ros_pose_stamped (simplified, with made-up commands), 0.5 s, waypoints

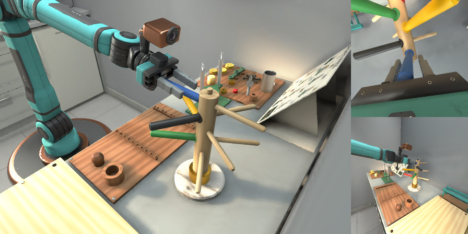R 829 201 289, 97 12 -21, -12 99 0, 45. Camera 1182 -145 580, -60 52 -61, 67 74 -2
pose: {position: {x: 0.8290, y: 0.2006, z: 0.2894}, orientation: {x: -0.048, y: 0.775, z: 0.037, w: 0.629}}
gripper: {position: 0.0453}

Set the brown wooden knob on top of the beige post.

pose: {position: {x: 0.7901, y: 0.1901, z: 0.3163}, orientation: {x: -0.049, y: 0.778, z: 0.036, w: 0.625}}
gripper: {position: 0.0583}
